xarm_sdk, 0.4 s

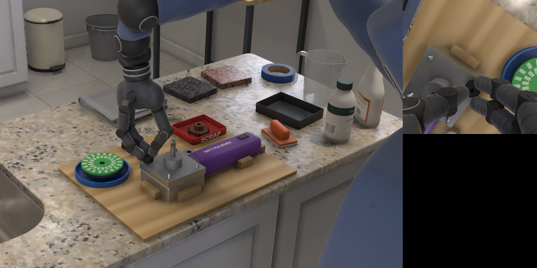R 703 59 1023, -10 -9 -99, 87 47 -13, 4, tips 0 -13 175, 15 15 178, -15 11 177. Base. Camera -369 880 1784, 65 -60 -47, -66 -75 4
arm.set_servo_cartesian([703.2, 58.9, 1023.5, -172.5, 1.6, 118.7])
arm.set_gripper_position(20)
arm.move_thumb(0.0, -12.8, 175.2)
arm.move_index(15.2, 15.2, 178.4)
arm.move_middle(-15.2, 11.4, 177.0)
base.move(0.0, 0.0, 0.0)

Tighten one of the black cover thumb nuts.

arm.set_servo_cartesian([705.9, 57.7, 1023.4, -173.4, -4.5, 165.6])
arm.set_gripper_position(54)
arm.move_thumb(0.0, -16.9, 176.3)
arm.move_index(15.2, 14.2, 178.3)
arm.move_middle(-15.2, 15.5, 178.1)
